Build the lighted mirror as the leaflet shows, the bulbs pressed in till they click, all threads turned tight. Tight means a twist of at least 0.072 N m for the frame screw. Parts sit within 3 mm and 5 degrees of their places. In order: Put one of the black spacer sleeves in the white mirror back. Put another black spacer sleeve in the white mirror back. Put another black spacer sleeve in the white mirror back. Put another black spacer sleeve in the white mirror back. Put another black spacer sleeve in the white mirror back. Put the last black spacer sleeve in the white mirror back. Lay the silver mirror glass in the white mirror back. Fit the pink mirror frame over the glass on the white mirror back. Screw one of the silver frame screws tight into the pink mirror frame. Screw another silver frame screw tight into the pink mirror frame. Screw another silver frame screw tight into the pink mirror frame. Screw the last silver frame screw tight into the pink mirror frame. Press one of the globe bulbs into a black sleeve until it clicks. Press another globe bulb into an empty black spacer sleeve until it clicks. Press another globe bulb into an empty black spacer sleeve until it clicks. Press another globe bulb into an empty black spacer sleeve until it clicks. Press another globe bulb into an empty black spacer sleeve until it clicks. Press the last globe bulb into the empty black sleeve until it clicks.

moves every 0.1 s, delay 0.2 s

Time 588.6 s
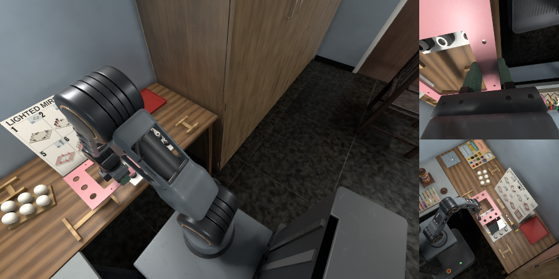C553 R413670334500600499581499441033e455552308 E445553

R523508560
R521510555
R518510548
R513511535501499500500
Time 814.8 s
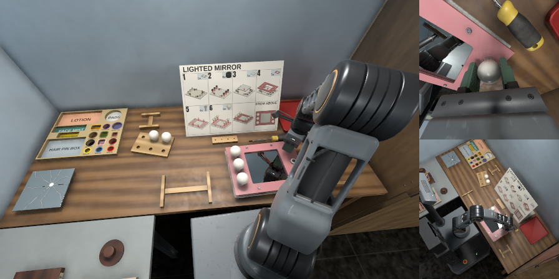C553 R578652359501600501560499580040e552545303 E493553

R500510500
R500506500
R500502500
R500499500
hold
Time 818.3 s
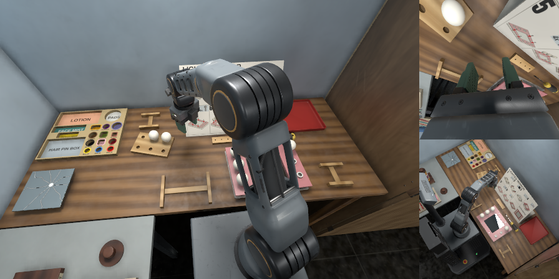C553 R473637371501600500563499578049e511550306 E493553

R441520509500501501500
R450524507
R468525505
R485522503
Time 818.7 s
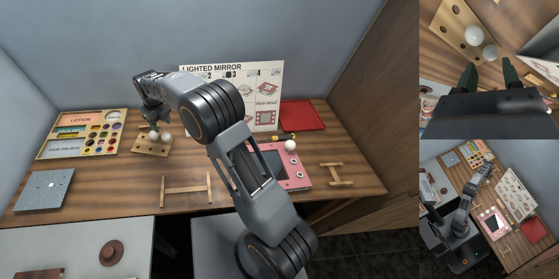C553 R446641375501600500563500578049e497563313 E493553

R495514502
hold
hold
R501500500
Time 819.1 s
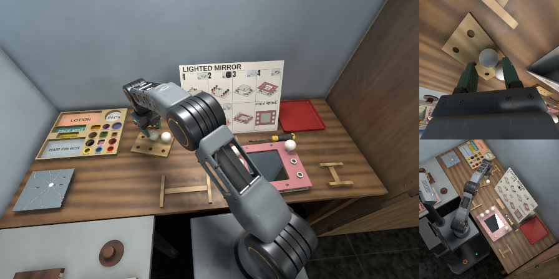C553 R437650376500600500563500577049e491572316 E493553

R501501500
R501506500
R501511500
R501516500
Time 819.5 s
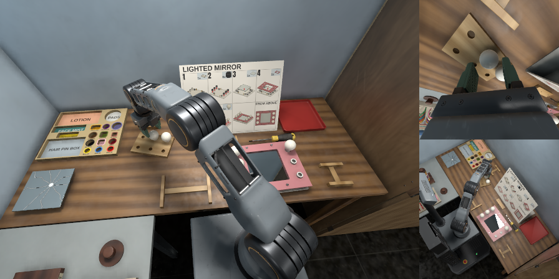C553 R437650376500600500563500577049e491572316 E493553

R500518500
R500517500
R500513500
R500507500
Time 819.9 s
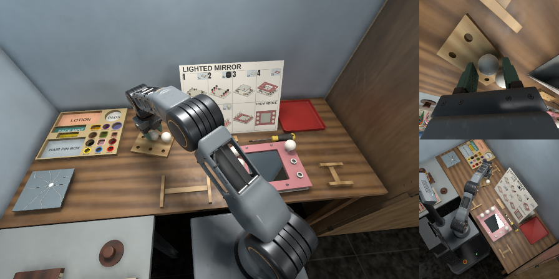C553 R437656376500600500563500577049e490575317 E493553

hold
R500500500
R501500500500500500493
hold
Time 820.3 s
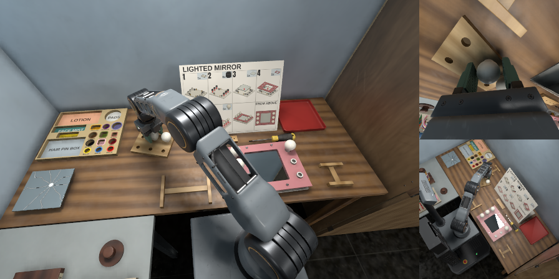C553 R437660376500600500563500577049e489576318 E493553

R500500500
R500500500500500500493
R500500500500500500493
hold
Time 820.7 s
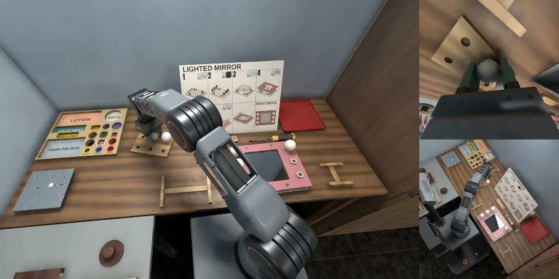C553 R437660376500600500563500577041e489576318 E493553

hold
R500500500500500500493
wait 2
R500491500
R501480499
R506466498500501500500
R514457497
